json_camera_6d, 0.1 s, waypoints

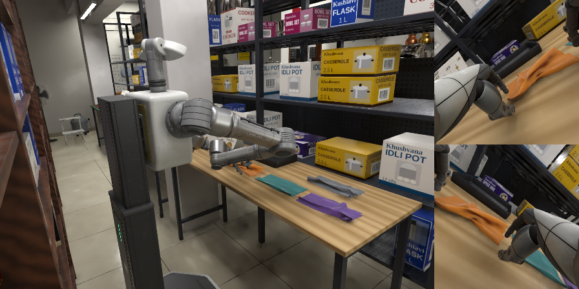R 144 132 1466, 33 84 43, 77 -50 39, 20, tips 14 26 134, 16 77 136, 7 47 80, -11 43 71. L 36 90 1632, 33 84 43, -77 51 -38, 19, tips 15 -26 134, 16 -76 136, 7 -47 80, -11 -43 71. Base. Camera 597, -6 -96 -28
{"right": {"position": [0.144, 0.132, 1.466], "rotation": [-0.543, -0.207, 0.813, 0.772, -0.504, 0.388], "gripper": 0.020, "thumb": [0.014, 0.026, 0.134], "index": [0.016, 0.077, 0.136], "middle": [0.007, 0.047, 0.080], "ring": [-0.011, 0.043, 0.071]}, "left": {"position": [0.036, 0.090, 1.632], "rotation": [0.540, 0.206, -0.816, -0.772, 0.506, -0.384], "gripper": 0.019, "thumb": [0.015, -0.026, 0.134], "index": [0.016, -0.076, 0.136], "middle": [0.007, -0.047, 0.080], "ring": [-0.011, -0.043, 0.071]}, "base": [0.000, 0.000, 0.000]}

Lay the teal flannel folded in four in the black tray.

{"right": {"position": [0.140, 0.117, 1.459], "rotation": [-0.543, -0.204, 0.815, 0.799, -0.422, 0.428], "gripper": 0.020, "thumb": [0.015, 0.024, 0.134], "index": [0.017, 0.077, 0.135], "middle": [0.007, 0.048, 0.080], "ring": [-0.011, 0.044, 0.071]}, "left": {"position": [0.033, 0.074, 1.626], "rotation": [0.541, 0.206, -0.816, -0.777, 0.493, -0.391], "gripper": 0.019, "thumb": [0.014, -0.026, 0.134], "index": [0.016, -0.075, 0.135], "middle": [0.007, -0.047, 0.081], "ring": [-0.011, -0.043, 0.071]}, "base": [0.000, 0.000, 0.000]}
